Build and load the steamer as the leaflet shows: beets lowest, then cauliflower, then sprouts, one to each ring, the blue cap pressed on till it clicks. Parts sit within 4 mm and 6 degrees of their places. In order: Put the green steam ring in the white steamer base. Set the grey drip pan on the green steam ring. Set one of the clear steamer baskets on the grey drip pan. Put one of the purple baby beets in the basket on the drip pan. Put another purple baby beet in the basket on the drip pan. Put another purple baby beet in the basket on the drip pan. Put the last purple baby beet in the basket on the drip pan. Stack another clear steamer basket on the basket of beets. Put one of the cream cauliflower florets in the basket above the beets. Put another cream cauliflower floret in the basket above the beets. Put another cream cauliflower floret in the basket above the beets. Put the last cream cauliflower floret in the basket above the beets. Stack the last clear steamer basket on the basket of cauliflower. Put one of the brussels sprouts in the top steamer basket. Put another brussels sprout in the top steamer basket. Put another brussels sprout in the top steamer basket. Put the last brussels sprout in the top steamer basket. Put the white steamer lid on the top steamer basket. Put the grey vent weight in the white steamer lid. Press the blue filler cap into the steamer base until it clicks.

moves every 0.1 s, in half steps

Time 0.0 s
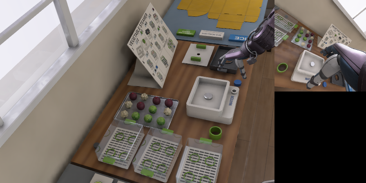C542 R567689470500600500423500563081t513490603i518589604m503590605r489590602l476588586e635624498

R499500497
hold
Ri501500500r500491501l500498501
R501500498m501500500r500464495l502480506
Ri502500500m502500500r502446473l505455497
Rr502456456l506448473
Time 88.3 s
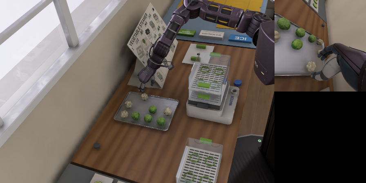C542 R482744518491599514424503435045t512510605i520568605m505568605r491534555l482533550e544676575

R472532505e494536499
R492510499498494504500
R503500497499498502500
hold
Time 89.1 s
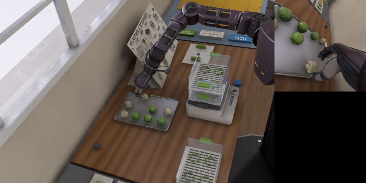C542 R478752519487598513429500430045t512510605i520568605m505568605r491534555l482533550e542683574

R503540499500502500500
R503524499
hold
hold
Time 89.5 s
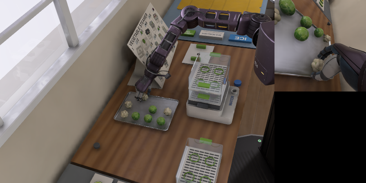C542 R478757519488598513428500430045t512510605i520568605m505568605r491534555l482533550e542686574

hold
Rt500510500i500495500m500495500
hold
Rt500505500i500495500m500495500
Rt500501500i500495500m500495500
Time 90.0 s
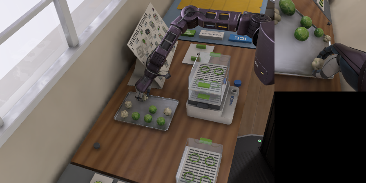C542 R478757519488598513428500430035t512517605i520564605m505564605r491534555l482533550e542686574

Rt500503500i500499500m500498500
Rt501509498i500498499m500498499r500500499l501500498
Rt501514497i500497499m500497498r500500497
Ri499495499m500495498
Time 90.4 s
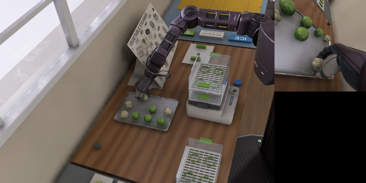C542 R478757519488598513428500430033t513518604i520564605m505563605r491534554l482533549e542686574

Ri499493499m500493498l501500498
Rr500500498
Rr500500498l500500498
Rr500500498l500500498
hold
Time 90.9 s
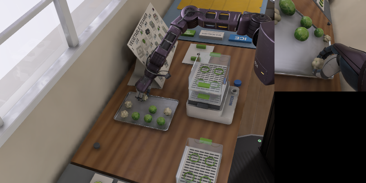C542 R478757519488598513428500430032t513519604i520563605m505563605r491534551l482533546e542686574

R508484497500498500500r500500498l500500498
R518460493500492500500
R533434488500484500500
R549420482500474500500m500494499r500501498l500501499e520452529
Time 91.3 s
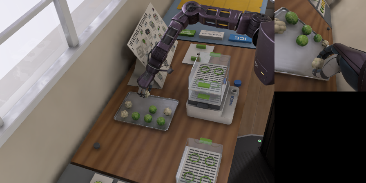C542 R481751518487598512432500427032t513519604i520563605m505563605r492534549l482533544e543682576

R563414475500466500500e524450530
R570416474500462500500e527458534
R575416474501462498500e526464531
R575416474501462498500e524468526
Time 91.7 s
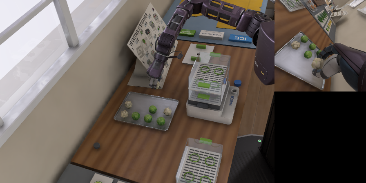C542 R496731512484598508456500410032t513519604i520563605m505563605r492535548l482534544e548673583

R574418471501460498500r500501499l500501499e522472520
R576418472501460498500
R576418472501458498500
R577420473500458500500
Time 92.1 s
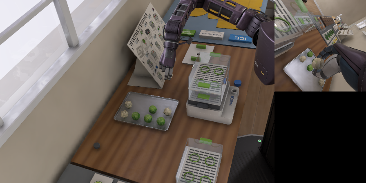C542 R511714507482598503483500401032t513519604i520563605m505563605r492536547l481535543e553667586

R578424471498458499500
R581424470499458497500e510474498
R583430469501456498500
R587438466501452498500
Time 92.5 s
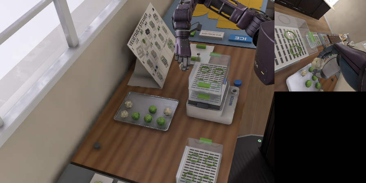C542 R528700501482598498513500401032t513519604i520563605m505563605r492536547l481535543e555663586

R586470468501454498500
R576520472501460498500
R553558479501470498500e486522496
R527572488
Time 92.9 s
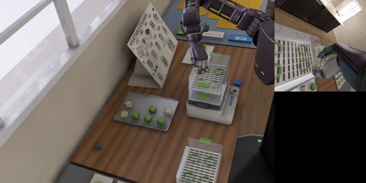C542 R541705497484598494538501407032t513519604i520563605m505563605r492536547l481535543e552664584

R509556495498496499500
R503528497498498499500
R503506499
hold
hold
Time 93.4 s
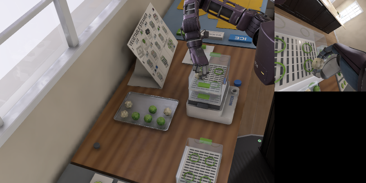C542 R542710497484598493539500408032t513519604i520563605m505563605r492536547l481535543e551667584

R503514499
R503526499
R503530499502500501500
R503524499
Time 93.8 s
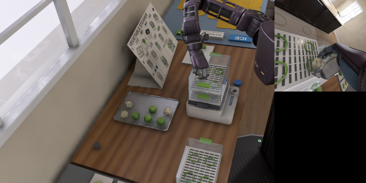C542 R542715497484599493539500408032t513519604i520563605m505563605r492536547l481535543e551669585

R503514497
hold
R501500498
hold
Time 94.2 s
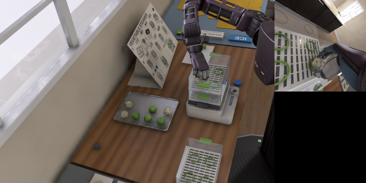C542 R542716497484598494539500408031t513519604i520563605m505563605r492536547l481535543e550670584

Rt499508499i500496500m500495499
Rt500503500i500498500m500498500
Rt500499500i500501500m500501500
Rt501497500i500503500m500503500
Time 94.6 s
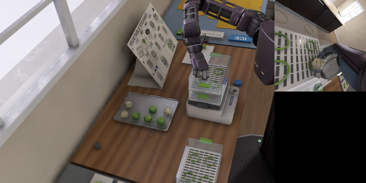C542 R542716497484598494539500408033t512518605i520563605m505563606r492536547l481535543e550670584

Rt500495500i500505500m500505500
Rt500494500i500506500m500505500r500500503l500499503
Ri500502500m500503500r500499503
Rr500498506l501498505
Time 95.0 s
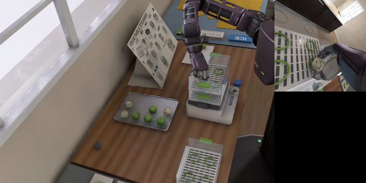C542 R542716497484599494539500408044t512512605i520569605m505568605r492535549l481534545e550670584

R501494498r500500503l500500503
R501470498r500500503
R502442496r500500502l500500501e511470500
R501416498500502500500r500499503l500500501e514460497
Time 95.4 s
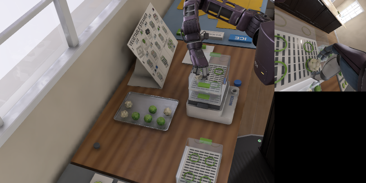C542 R541711497484599494539500408045t512511605i520568605m505568605r492534553l481534548e551667584

R489406500498508499500r500500502e514462497
R456438505495522496500r500500501l501500501e510480502
R420482509492538492500l501499502
R400520513492548492500
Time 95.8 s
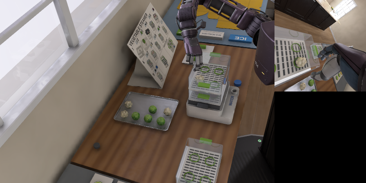C542 R533698498486599493525497403045t512511605i520568605m505568605r492534555l482533549e553663584

R398538514490550493500
R403550512489548495500e493524506
R407554514491548496500e493520501
R407560512490548498500e489522495
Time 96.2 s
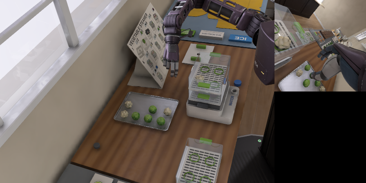C542 R512707501488599490490489401045t512511605i520568605m505568605r492534555l482533550e551668585

R409562513489546500500e486526492
R409564513489546500500e485524489
R411566513489546500500e483524484
R414568512488544501500e480522476
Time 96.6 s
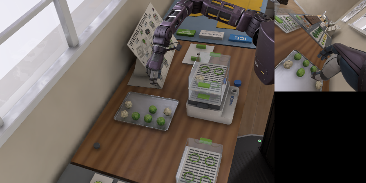C542 R493720503487598487459483411045t512511605i520568605m505568605r492534555l482533550e548673582

R415570511488544501500
R415570511489544504500
R416570511489542504500
R419570510490542507500e473538453
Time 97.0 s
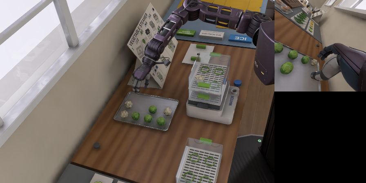C542 R475734506481597484434476429045t512511605i520568605m505568605r492534555l482533550e543678574

R421568511490542507500
R429560508491536505500
R443548506494528504500
R468528503496518505500
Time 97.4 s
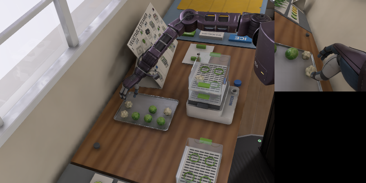C542 R460747508475596484419471449045t512511605i520568605m505568605r492534555l482533550e539688565

R489510500
R500500500
R503498499502500501500
hold
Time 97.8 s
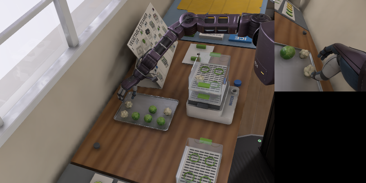C542 R458748508473595484418469452045t512511605i520568605m505568605r492534555l482533550e539690565

R502500496
hold
R503502497
R503518499500494500500
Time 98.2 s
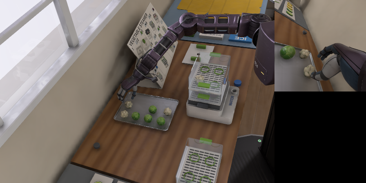C542 R458748508473595485418469452045t512511605i520568605m505568605r492534555l482533550e539690565

R501538498500490500500
R501544498500492500500e498534490
R501538498e503540499
R502522501
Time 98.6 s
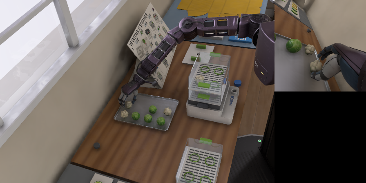C542 R458756508475595483420470448045t512511605i520568605m505568605r492534555l482533550e538696563

hold
hold
hold
Rt500505500i500495500m500495500
hold
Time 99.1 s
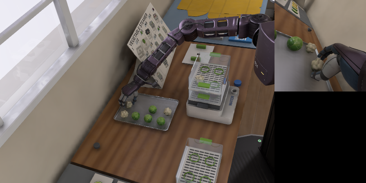C542 R458757508474595483420469448044t513511605i520567605m505568605r492534555l482533550e538697563

Rt500505500i500495500m500495500
Rt500504500i500495500m500495500
Rt500499500i500495500m500494500
Rt500503499i500499499m500498499l500500499
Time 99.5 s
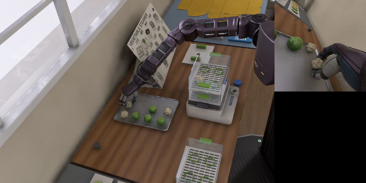C542 R458757508474595483420469448035t513514605i520562606m505562606r492534555l482533550e538697563

Rt501509498i499498499m500498498r500500499l500500498
Rt501516497i499497499m500497498r500500497
Rt501513498l501500498
Ri500494499m500494499l501500498
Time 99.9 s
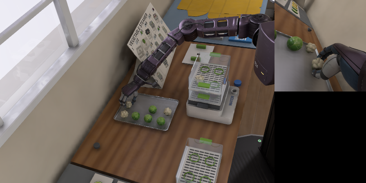C542 R458757508474595483420469448033t513517604i520562605m505562605r492534553l482533548e538697563

Rr500500498
Rt500510498r500500498l500500498
Rt500511498r500500498l500500498
hold
Rr500500498l500501498
hold
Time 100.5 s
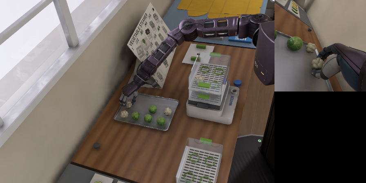C542 R458757508474595483420469448033t513516604i520562605m505562605r492534550l482533545e538697563

hold
R523476497500492500500r500501498l500501499
R543450492500484500500
R561428490499478502500
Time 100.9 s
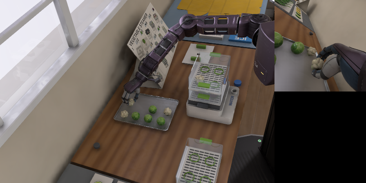C542 R463751507475595481424469443033t513516604i521562605m505562605r492535548l482534543e539693567

R572418486500474500500
R577414484500472500500r499501499l500501499
R580412483500472500500e526444546
R582414483501472498500e530450546
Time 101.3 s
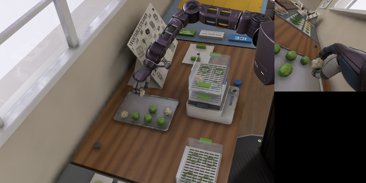C542 R478734505478595477436469430033t513516604i521562605m505562605r491536547l482535543e544682578

R582416483501470498500e529466543
R584418482500468500500e528476541
R587422481500468500500e526482535
R591424481501466498500e524484530
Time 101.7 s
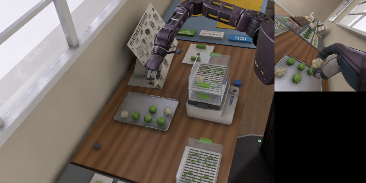C542 R495717502484595473453469417033t513516604i521562605m505562605r491536547l482535543e550675586

R594426480501464498500e523488527
R596432481499464497500e519488521
R598438480499464497500
R600444481500462500500
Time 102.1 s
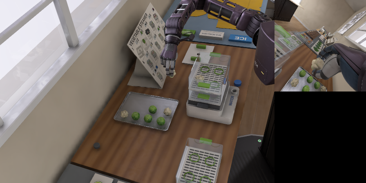C542 R515704498492595470475469408033t513516604i521562605m505562605r491536547l482535543e554673591

R604450478500460500500
R605456479501460498500
R608464477501460498500e503490499
R611472476500458500500e500490496
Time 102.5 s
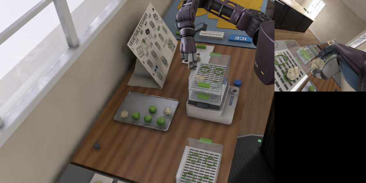C542 R536696495499595469501469405033t513516604i521562605m505562605r491536547l482535543e555671592

R611488476500458500500e495496491
R598524480499462497500e491510492
R577558484499470497500e487526494
R549576489501482498500
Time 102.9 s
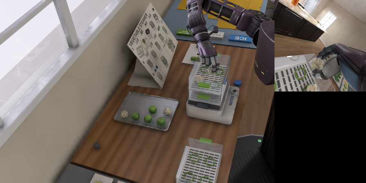C542 R555703491507595470523469408033t513516604i521562605m505562605r491536547l482535543e554672590

R523570493501492498500
R508544497
hold
hold
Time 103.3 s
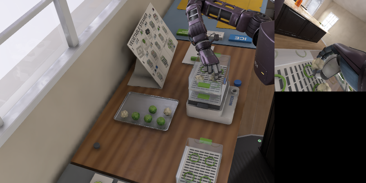C542 R556710491508595470525469408033t513516604i521562605m505562605r491536547l482535543e552677590

hold
R502514496
R501526498
R501530498
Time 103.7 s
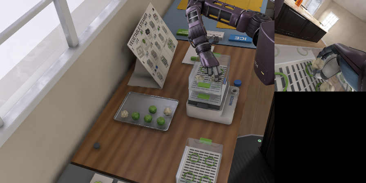C542 R556713491508595470525469408033t513516604i521562605m505562605r491536547l482535543e552678590

R501524498
hold
R501504498
hold
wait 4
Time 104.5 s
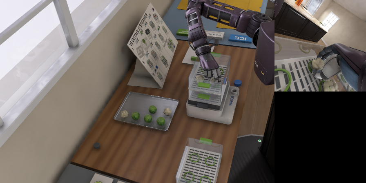C542 R556716491508595470525469408033t513516604i521562605m505562605r491536547l482535543e552680590

R501502498
Rt499511498r500501500
hold
hold
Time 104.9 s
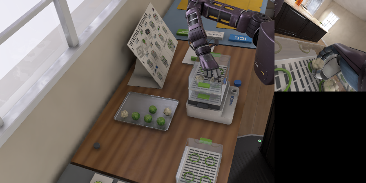C542 R556716491508595470525469408033t512517604i521562605m505562605r491536547l482535543e552680590

Rt500505499i499497499m500497499
R502500496t501500500i500501500m500499500r500499500
Rt501498500i500502500m500502500
Rt501496500i500504500m500504500
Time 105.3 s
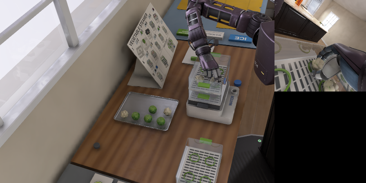C542 R556716491508595470525469408036t513514604i520563605m505563605r491535547l482535543e551680590

R501500498t500496500i500504500m500505500
hold
Ri500502500r500499503l500499503
Rm500501500
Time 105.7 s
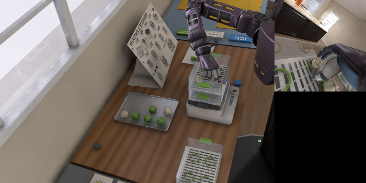C542 R556716491508595470525469408044t513511604i520567605m505567605r492535548l482535544e551680590

R499482497r500499506l501498505
R496454498l500499502
R481430498500504500500l501498503e505470498
R455418498502510496500i500501500r500500502e503464493
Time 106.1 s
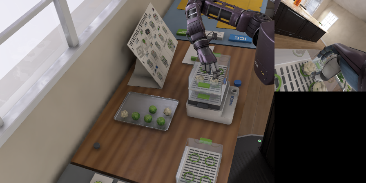C542 R554708491508595470524469408044t513511604i520567605m505568605r492534553l482533547e552677590

R426432498501514494500r500500502l501499502e497478488
R400458498502518490500e488494482
R386488500502522490500e484504478
R384508500500522489500r500500501l500501501e479514473
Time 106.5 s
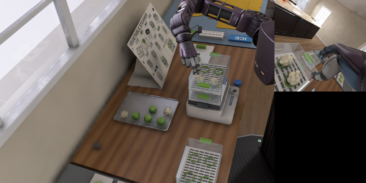C542 R532699491511595470508469405045t513511604i520568605m505568605r492534555l482532549e550674586

R386526500500522491500e477524473
R391542500500522491500e476530470
R404560499501520494500e478534471
R421578500501516494500e481542474
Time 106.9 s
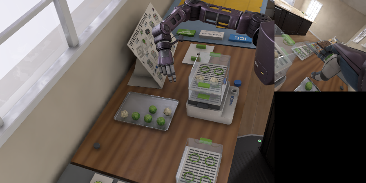C542 R511708491513594468493469405045t513511604i520568605m505568605r492534556l482533550e545680580

R444596499502512496500
R466610498501508498500
R486616498
R496620498e500564496
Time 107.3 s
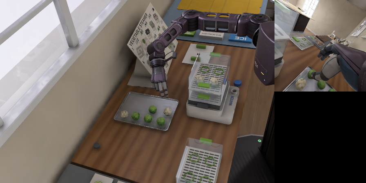C542 R504728491514594468488469406045t513511604i520568605m505568605r492534556l482533550e543692576

R503608499e503556497
R503594499e504550495
R503566499e502536495
R501528498
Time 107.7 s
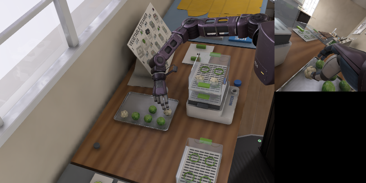C542 R504748491514594468488469406045t513511604i520568605m505568605r492534556l482533550e543703575

hold
R503498499
hold
hold
R503520497500504500500
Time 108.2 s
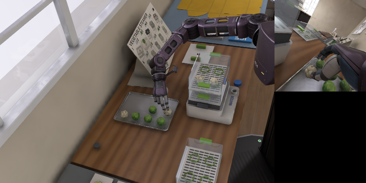C542 R504748491513594468488469406045t513511604i520568605m505568605r492534556l482533550e543703575

R503540497500506500500
R503548499500506500500
R503538499
R503522499
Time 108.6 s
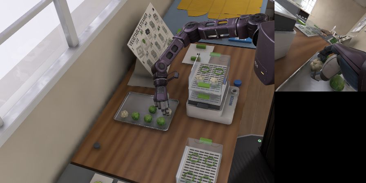C542 R504757491513594467485469406045t513511604i520568605m505568605r492534556l482533550e544708574

hold
hold
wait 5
Rt500505500i499495500m500495500
hold
